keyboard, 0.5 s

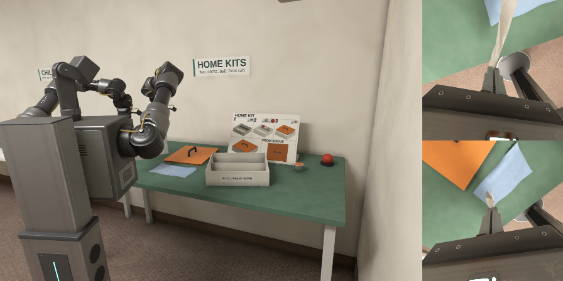R -299 376 1440, 0 100 -1, 52 -1 -86, 2. L -460 376 1345, 1 100 -1, 52 -1 -85, 2. Base. Camera 594, -2 29 96, 100 5 0

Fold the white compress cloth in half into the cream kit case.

R> x2 L> d1 x2 B 0 0 -5.4
